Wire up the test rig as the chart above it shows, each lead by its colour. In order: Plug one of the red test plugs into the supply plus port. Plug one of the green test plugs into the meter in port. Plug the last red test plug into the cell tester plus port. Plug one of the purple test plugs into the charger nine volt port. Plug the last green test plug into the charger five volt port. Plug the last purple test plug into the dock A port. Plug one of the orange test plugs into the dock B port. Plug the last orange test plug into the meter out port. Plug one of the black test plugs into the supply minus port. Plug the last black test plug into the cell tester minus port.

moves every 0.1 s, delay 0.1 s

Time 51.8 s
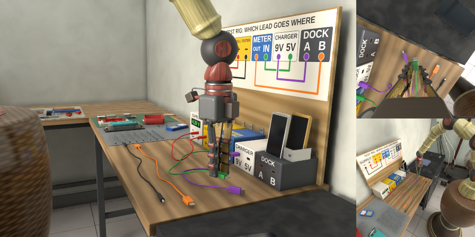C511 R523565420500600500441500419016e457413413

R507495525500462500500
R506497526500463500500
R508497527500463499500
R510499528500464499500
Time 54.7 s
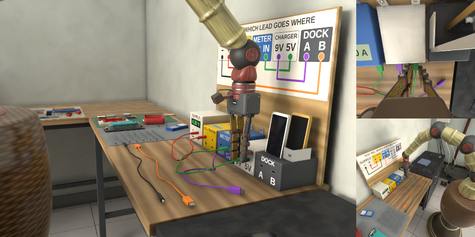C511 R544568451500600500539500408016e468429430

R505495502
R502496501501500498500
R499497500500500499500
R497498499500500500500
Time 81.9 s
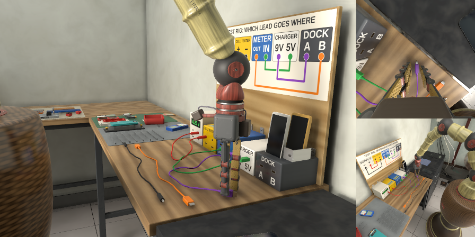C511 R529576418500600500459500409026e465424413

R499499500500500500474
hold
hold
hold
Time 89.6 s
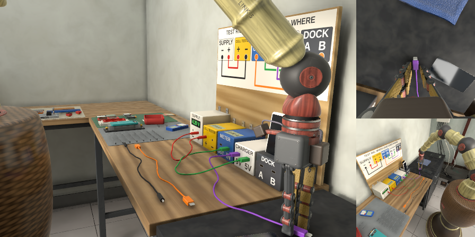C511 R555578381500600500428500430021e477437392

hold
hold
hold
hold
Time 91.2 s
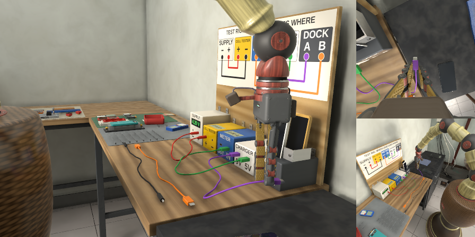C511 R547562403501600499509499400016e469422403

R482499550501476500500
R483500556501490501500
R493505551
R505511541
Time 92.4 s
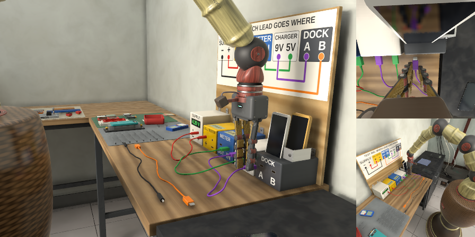C511 R544568435500600500539500408016e469425422

hold
hold
R501498501
R504498502
R505498502
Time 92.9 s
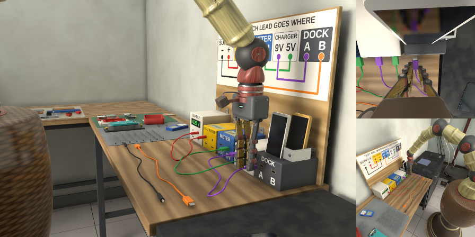C511 R545568435500600500539500408016e470425422

R505497502
R505497502
R505497502500500499500
R506497503501500498500
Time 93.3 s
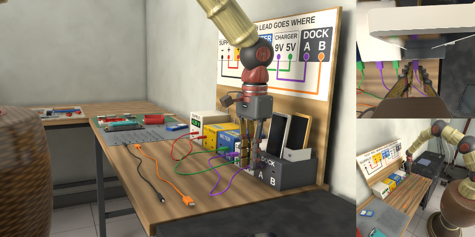C511 R547568436500600500539500408016e471427422

R508496504
R510495504501500497500
R512495505
R512495505
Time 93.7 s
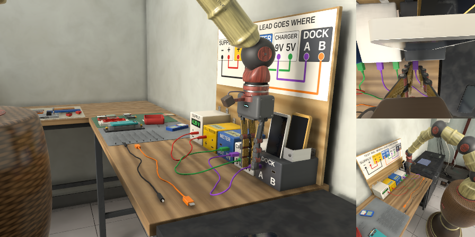C511 R548568437500600500538500408016e472428422

hold
R506496502501500497500
R503497501501500498500
R500498500500500499500
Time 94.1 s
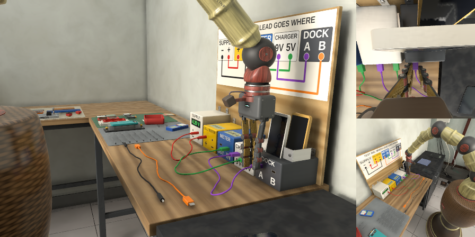C511 R549568437500600500538500408016e472429423

R498499499500500500500
R497499499
hold
hold
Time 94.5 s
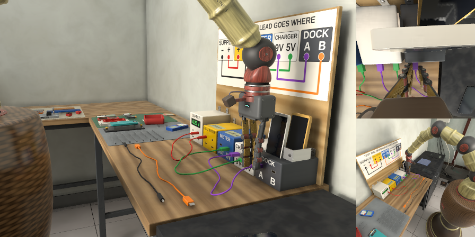C511 R549568437500600500539500408016e472428422

R499499500
R500498500500500500518
hold
hold
R500498500
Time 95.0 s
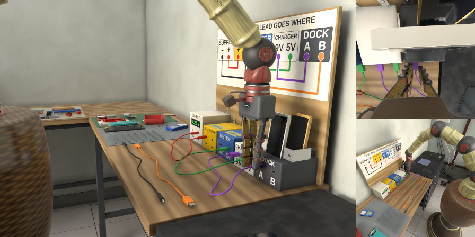C511 R549568437500600500539500408016e472428422

hold
R499498500
hold
hold
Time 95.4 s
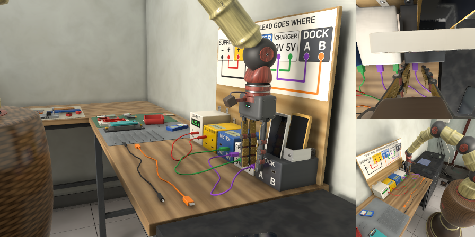C511 R549568437500600500538500408034e472428422

hold
hold
R494487498
R487477495500502500500
R475476488500511499500
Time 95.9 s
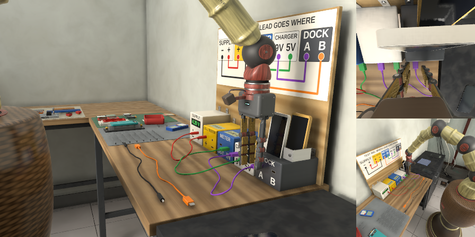C511 R548565437500600500538500408034e471427422

R464483482500521500500
R463490480500531501500
R468495482500537501500
R470498484500540501500
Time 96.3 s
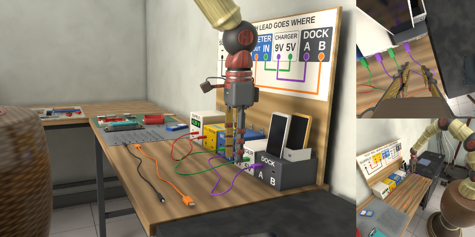C511 R534559429501600500503500400034e462415418

R470498484500540500500
R469498483500540500500
R469498483501540501500
R470499483501540501500
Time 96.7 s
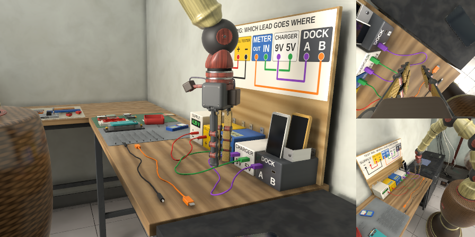C511 R522559422501600500445500416034e456409415

R470501483500539501500
R471503484500533500500
R473503485500526500500
R477503488500515501500
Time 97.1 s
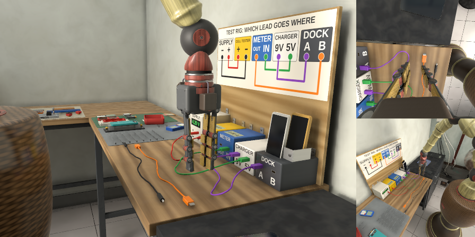C511 R509560414501600501410501456034e450405410

R484502492
R491500495
R496499498
hold
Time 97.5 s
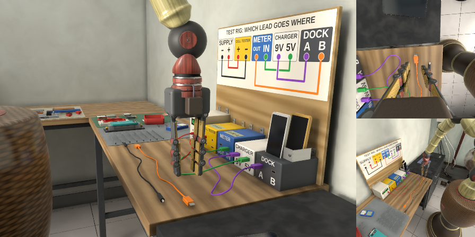C511 R504561411500600501407500464034e448403408

hold
hold
R498506499500499500500
R498515499500498499500
R499523499500498499500
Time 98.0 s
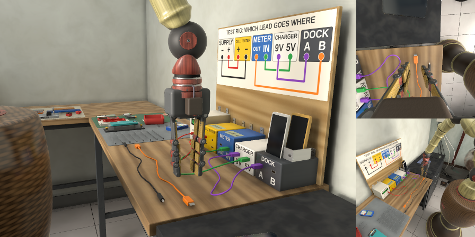C511 R504563411500600500407500463034e449404408

R499526500500498500500
R499524500
R498520500
R498512500
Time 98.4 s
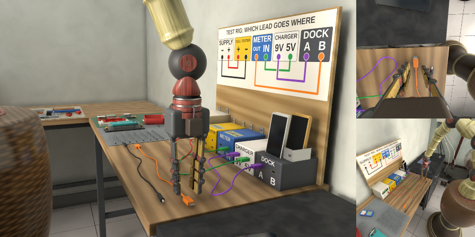C511 R504574411499600500408500461034e455412409

R499505500
hold
hold
R498498499500500500466
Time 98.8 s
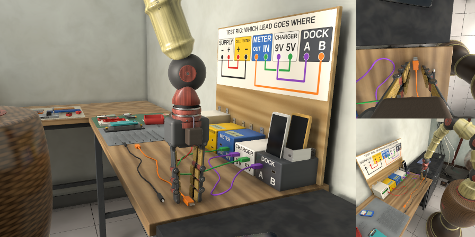C511 R504578411500600500408500461034e458414409

hold
hold
hold
hold
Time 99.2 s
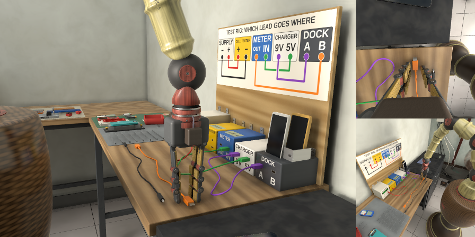C511 R504578411500600500408500461027e457414409

hold
hold
hold
hold
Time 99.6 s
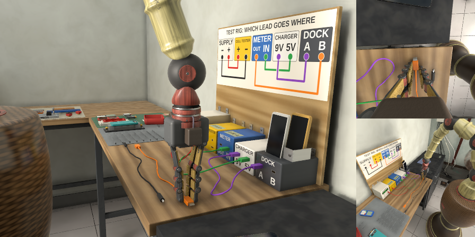C511 R504578411500600500408500461016e457414409

hold
hold
hold
R499486500
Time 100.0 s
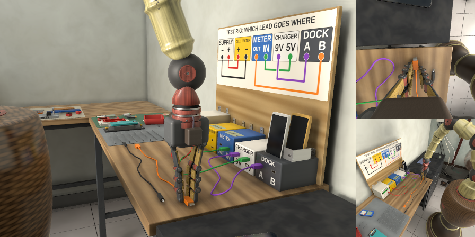C511 R504578411500600500408500461016e457414409

R501474500500497499500
R509466502500486499500
R515467504499473500500
R525475506499465501500
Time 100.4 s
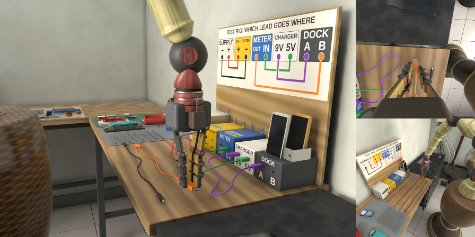C511 R506567412501600500415501448016e453409409

R532486508500462501500
R534495508500461500500
R534497508500461499500
R533497508500461499500
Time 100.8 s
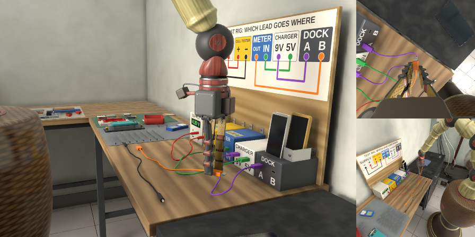C511 R520563415499600500457500410016e455409410

R533497508500461499500
R533500509500461499500
R534502509500462499500
R533506509500471499500
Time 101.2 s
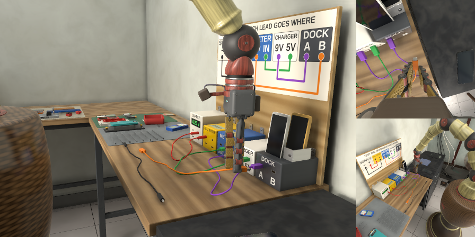C511 R535563419500600500514500401016e462416413

R531509510500481499500
R522508508500490499500
R513505506
R505502503
